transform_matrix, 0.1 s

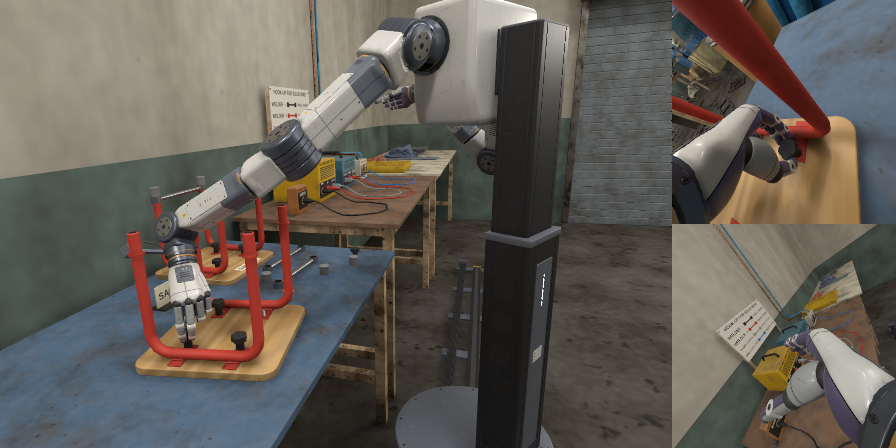R 570 -232 1260, 85 46 -25, 49 -86 11, 96, tips 15 -12 123, 21 106 124, 4 106 125, -13 107 122, -28 104 102. L 250 708 783, 0 0 -100, 97 -25 0, 27, tips 15 -24 124, 24 -66 126, 6 -66 126, -10 -40 66, -21 -39 59. Base. Camera -559 958 1201, 74 -62 -25, -65 -76 -4
right matrix: 0.163 0.495 0.854 0.570 0.215 -0.862 0.459 -0.232 0.963 0.108 -0.247 1.260; gripper: 0.096; thumb: 0.015 -0.012 0.123; index: 0.021 0.106 0.124; middle: 0.004 0.106 0.125; ring: -0.013 0.107 0.122; little: -0.028 0.104 0.102
left matrix: 0.253 0.967 0.002 0.250 0.967 -0.253 0.002 0.708 0.002 0.002 -1.000 0.783; gripper: 0.027; thumb: 0.015 -0.024 0.124; index: 0.024 -0.066 0.126; middle: 0.006 -0.066 0.126; ring: -0.010 -0.040 0.066; little: -0.021 -0.039 0.059
base: 0.000 0.000 0.000

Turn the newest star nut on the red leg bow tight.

right matrix: 0.163 0.495 0.854 0.570 0.215 -0.862 0.459 -0.232 0.963 0.109 -0.247 1.260
left matrix: 0.594 0.805 0.003 0.250 0.805 -0.594 0.001 0.708 0.003 0.001 -1.000 0.783; gripper: 0.011; thumb: 0.016 -0.037 0.121; index: 0.023 -0.057 0.123; middle: 0.006 -0.060 0.123; ring: -0.010 -0.040 0.063; little: -0.021 -0.039 0.056
